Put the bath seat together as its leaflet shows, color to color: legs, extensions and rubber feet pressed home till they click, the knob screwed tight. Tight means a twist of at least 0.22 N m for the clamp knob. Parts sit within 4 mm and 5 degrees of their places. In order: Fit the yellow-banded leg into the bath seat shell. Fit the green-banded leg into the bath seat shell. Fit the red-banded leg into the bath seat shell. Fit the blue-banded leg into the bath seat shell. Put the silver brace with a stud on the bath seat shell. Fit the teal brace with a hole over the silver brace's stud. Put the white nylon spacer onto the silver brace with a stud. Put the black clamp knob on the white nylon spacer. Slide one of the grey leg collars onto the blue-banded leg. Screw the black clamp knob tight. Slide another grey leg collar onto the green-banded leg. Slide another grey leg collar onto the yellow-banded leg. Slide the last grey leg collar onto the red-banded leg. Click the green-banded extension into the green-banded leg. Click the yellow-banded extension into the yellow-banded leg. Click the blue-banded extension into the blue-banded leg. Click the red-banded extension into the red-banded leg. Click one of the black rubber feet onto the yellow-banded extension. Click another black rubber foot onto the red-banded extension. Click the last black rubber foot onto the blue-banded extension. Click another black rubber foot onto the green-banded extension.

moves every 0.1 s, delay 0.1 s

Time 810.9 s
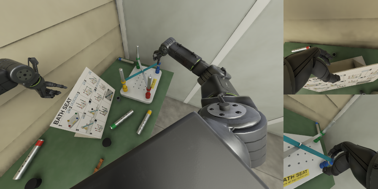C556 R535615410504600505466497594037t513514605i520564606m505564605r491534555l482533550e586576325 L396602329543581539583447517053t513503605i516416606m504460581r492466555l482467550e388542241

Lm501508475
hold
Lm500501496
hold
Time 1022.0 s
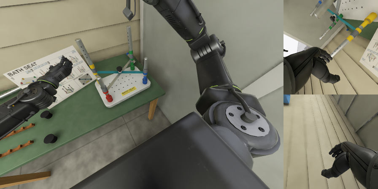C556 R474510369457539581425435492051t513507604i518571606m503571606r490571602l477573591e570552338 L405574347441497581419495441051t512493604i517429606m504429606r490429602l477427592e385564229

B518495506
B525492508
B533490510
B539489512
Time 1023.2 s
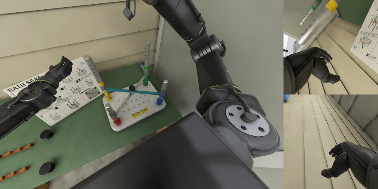C556 R474510369457540581425435492051t513507604i518571606m503571606r490571602l477573591e570552337 L405574347441497581419495441051t512493604i517429606m504429606r490429602l477427592e385564228

B558484518
B555484517
B550485516
B546487514
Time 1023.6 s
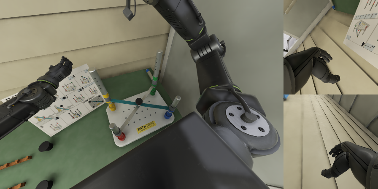C556 R474510369457540581425435492051t513507604i518571606m503571606r490571602l477573591e571551334 L406575346441497581419495441051t512493604i517429606m504429606r490429602l477427592e386564226

B540489512
R500498497 B534490510
B527492509
B520494507
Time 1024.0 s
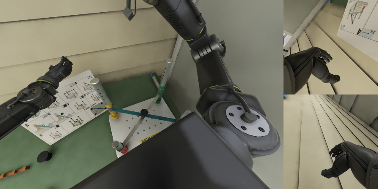C556 R474510369457540581425435492051t513507604i518571606m503571606r490571602l477573591e570551337 L406575346441497581419495441051t512493604i517429606m504429606r490429602l477427592e385564228

B512497504
hold
hold
hold
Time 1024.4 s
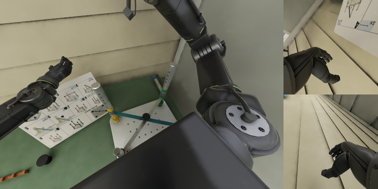C556 R474510369457539581425435492051t513507604i518571606m503571606r490571602l477573591e570551337 L406574346441497581419495441051t512493604i517429606m504429606r490429602l477427592e385564228

hold
hold
R499487503496500500500t500503500i500497500m500497500r499497500l500497500
R498473505492501500500t500510500i499495500
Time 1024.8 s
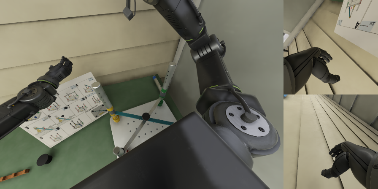C556 R474509369457540581425435492050t513508604i518570606m503571606r490571602l477572592e570551337 L405575347441497581419495441051t512493604i517429606m504429606r490429602l477427592e385564228

R497462510486502500500t500502500i500498500l500498500
R496462514481503501500t501511499i500494499m500496499
R496469517477504501500t500497500i500501500m500499500
R497478517475505501500t500497500
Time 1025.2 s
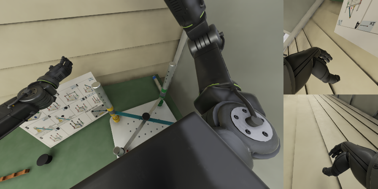C556 R472499373459554574425434506037t513516604i518565605m503567605r489568602l477570592e562542339 L405574347441497581419495441051t512493604i517429606m504429606r490429602l477427592e385564229

R499488517475506501500
R501497516475507502500
R502504516475508502500e488485498
R503509515476508502500e495483497
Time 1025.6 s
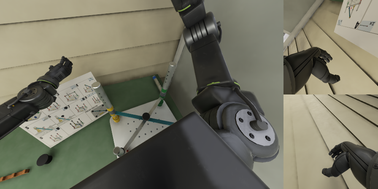C556 R472498378462571559427438528044t513511604i518568606m503567606r489568602l477570592e555536339 L406574347441497581419495441051t512493604i517429606m504429606r490429602l477427592e385564229

R505514515476509502500e502481496
R506516514476510502500e506481495
R508520513476511502500e508482495
R509523513477512502500e509483495
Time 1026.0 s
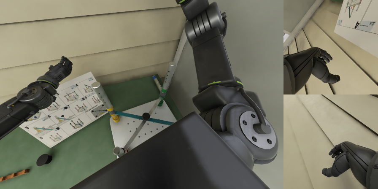C556 R473503383466584542432447550045t513511604i518568606m503567606r489568602l477570592e557530337 L406574347441497581419495441051t512493604i517429606m504429606r490429602l477427592e385564228

R511525512477513502500e510485495
R512527511478513502500e510486495
R513529510478514501500e511488494
R514531510478514501500e509489495
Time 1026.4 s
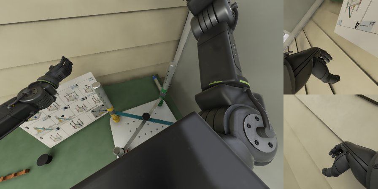C556 R477513386469592523442463573045t513511604i518568606m503567606r489568602l477570592e560525335 L406574347441497581419495441051t512493604i517429606m504429606r490429602l477427592e385564228

R516533509479515501500e511490495
R517534509479516501500e510491495
R519536508480517501500e511493495
R520536507480517501500e510495496
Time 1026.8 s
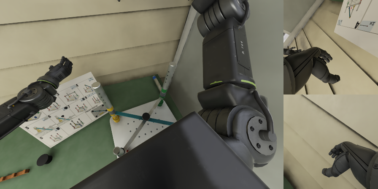C556 R481522388471595509454478586045t513511604i518568606m503567606r489568602l477570592e564523334 L406574347441497581419495441051t512493604i517429606m504429606r490429602l477427592e385564228

R521538506481518501500e510498497
R521539506481518501500e510499497
R523540505482519501500e510500498
R523541505483519500500e510499497
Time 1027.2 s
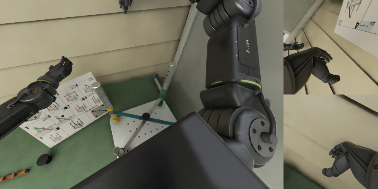C556 R488534390470595495472496596045t513511604i518568606m503567606r489568602l477570592e568522333 L406574347441497581419495441051t512493604i517429606m504429606r490429602l477427592e385564228

R525542504483520500500e510500497
R526543503484520499500e510500497
R527545502484521499500e510501497
R529545502485522499500e510505499
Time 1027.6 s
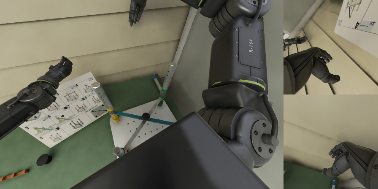C556 R495548391468593485493514599045t513511604i518568606m503567606r489568602l477570592e572522332 L406574347441497581419495441051t512493604i517429606m504429606r490429602l477427592e385564228

R529546501486522499500e510508500
R531548501486522498500e510507499
R531549500487522498500e509506499
R532550499487523498500
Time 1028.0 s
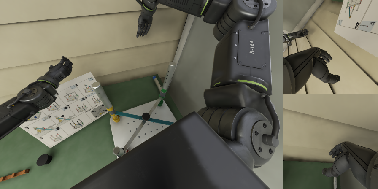C556 R504563392464591479516529594045t513511604i518568606m503567606r489568602l477570592e576524331 L405574347441497581419495441051t512493604i517429606m504429606r490429602l477427592e385564228

R533551499488523498500
R535552498488524497500
R536555498489524497500
R536556497490524496500
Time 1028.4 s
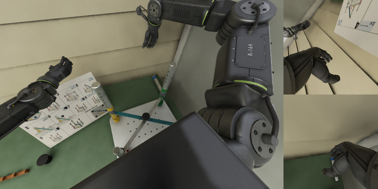C556 R514579392461589477540539583045t513511604i518568606m503567606r489568602l477570592e579529331 L405574347441497581419495441051t512493604i517429606m504429606r490429602l477427592e385564228

R537559496491524496500e508517501
R537560495491524496500e507517501
R537562495492524496500e507521501
R537564494493523495500
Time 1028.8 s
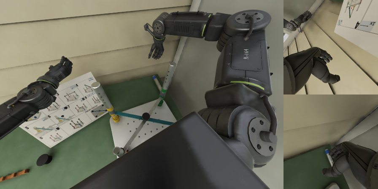C556 R525597391458588478561545566045t513511604i518568606m503568606r489568602l477570592e582534331 L405574347441497581419495441051t512493604i517429606m504429606r490429602l477427592e385564228

R536566494494522495500
R535567494494521495500
R533568494495520495500
R531568494496519495500
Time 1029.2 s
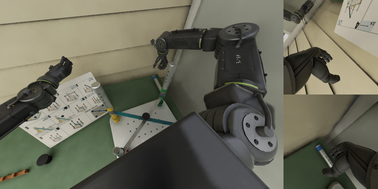C556 R536618390458589482576546547045t513511604i518568606m503568606r489568602l477570592e583542332 L405574347441497581419495441051t512493604i517429606m504429606r490429602l477427592e385564228

R528568494497517496500
R525567494498514496500e491535504
R520559495498511497500e491535503
R515547495499508497500
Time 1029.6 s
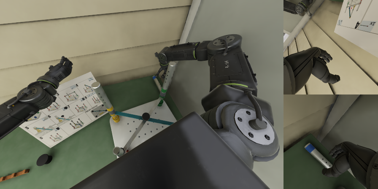C556 R544639389459590485584543532045t513511604i518568606m503568606r489568602l477570592e581552333 L405574347441497581419495441051t512493604i517429606m504429606r490429602l477427592e385564228

R509530497
R504515497500503499500
hold
hold
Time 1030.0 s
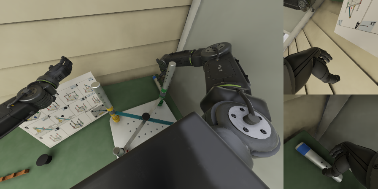C556 R546647388460591486586542528045t513511604i518568606m503568606r489568602l477570592e580557333 L405574347441497581419495441051t512493604i517429606m504429606r490429602l477427592e385564228

hold
hold
hold
R500498500
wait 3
R496507499501500500500
R493515498
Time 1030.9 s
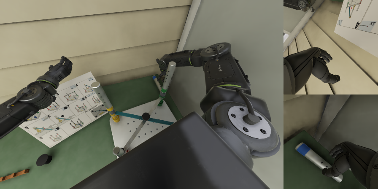C556 R546647388460591487586542527045t513511604i518568606m503568606r489568602l477570592e580557334 L405574347441497581419495441051t512493604i517429606m504429606r490429602l477427592e385564228

R490522497
R490524496
R491520497
R493515497
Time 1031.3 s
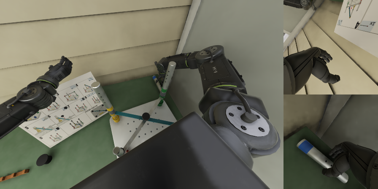C556 R543654388460591487586542528045t513511604i518568606m503568606r489568602l477570592e576561334 L405574347441497581419495441051t512493604i517429606m504429606r490429602l477427592e385564228

R495509498
R497504498
hold
hold
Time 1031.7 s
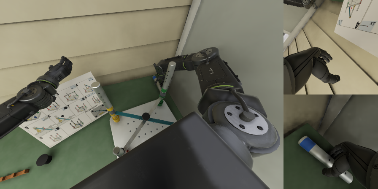C556 R542656388460591488586542528044t513511604i518568605m503568606r489568602l477570592e574562335 L405574347441497581419495441051t512493604i517429606m504429606r490429602l477427592e385564229

hold
Rt500503500i500497500m500497500r500497500l500496500
Rt500505500i500495500m500495500r500495500l500494500
Rt500505500i500495500m500495500l500494500
Rt500505500i500495500m500494500r500495500l500494500
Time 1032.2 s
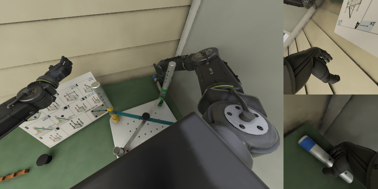C556 R542656387460591487586542528037t513514604i518564605m503563606r489564602l477565592e574562335 L405574347441497581419495441051t512493604i517429606m504429606r490429602l477427592e385564228

Rt500504500i500494500m500494500r500495500l500494500
Rt500504500i500495500m500494500l500494500
Rt500504500i500494500m500494500r500496500l500495500
Rt500499500i500494500m500499500r500496500l500495500
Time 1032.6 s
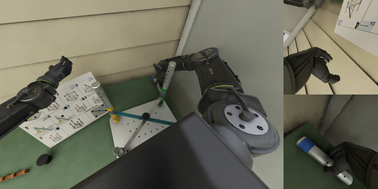C556 R542656387460591487586542528028t513517605i518558606m503558606r489559602l477558592e574562335 L405574347441497581419495441051t512493604i517429606m504429606r490429602l477427592e385564228

Rt500505499i500497499m500498499r500494500l500495500
Rt501517496i500493498m501495498r500494500
Rt503529491i500488496m501492497
Rt503531489i499486495m501492497r501496499
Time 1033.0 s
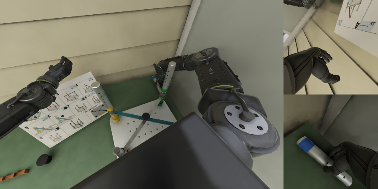C556 R542656387460591487586542528025t513519604i518556605m504556605r489555602l477553592e574562335 L405574347441497581419495441051t512493604i517429606m504429606r490429602l477427592e385564229

Ri499484495m500491497r501495499
R500496499m500490496r501495498l500499500
R500492499t502529489
R500487499i500483494
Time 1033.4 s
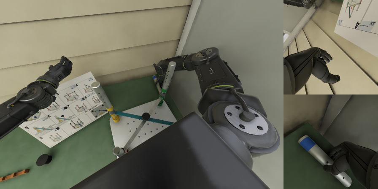C556 R542656387460591487586542528024t514520604i517557606m503556605r489554602l477552592e574562335 L405574347441497581419495441051t512493604i517429606m504429606r490429602l477427592e385564228

R500482499
R500474499
R501467499e510481498
R500463500
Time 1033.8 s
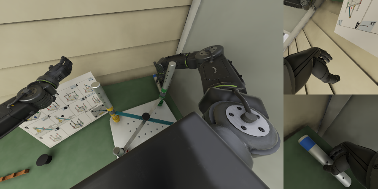C556 R542648387460591488586542528024t514520604i518557605m503556605r490554602l477552592e577558334 L405574347441497581419495441051t512493604i517429606m504429606r490429602l477427592e385564228

R501465499
R500475499
hold
Rt500529489m500491497r500497499
